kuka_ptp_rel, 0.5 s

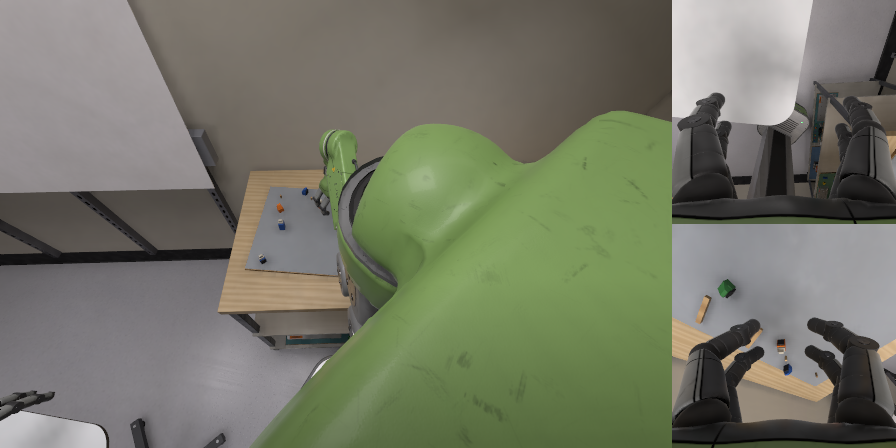R joints 47 -13 60 70 127 143 10, 380 -499 139, 11 -4 -99, 37 93 0, 52, tips 18 -34 147, 18 34 146, -18 33 146, -18 -33 146. L joints 16 -3 73 47 110 159 -145, 515 322 202, 0 0 -100, 52 -85 0, 126, tips 18 74 147, 18 -74 147, -18 -74 147, -18 74 147. Torso joints 812. Base. Head -56 55. Camera 73 -60 788, 32 -48 -82, -83 -56 0

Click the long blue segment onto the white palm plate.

R: PTP_REL {A1 -18.58, A2 17.41, A3 -8.66, A4 -17.45, A5 3.64, A6 -7.55, A7 -16.35}
R: GRIP(52.3)
L: PTP_REL {A1 0.06, A2 -0.26, A3 0.26, A4 0.07, A5 -0.04, A6 0.07, A7 -0.11}
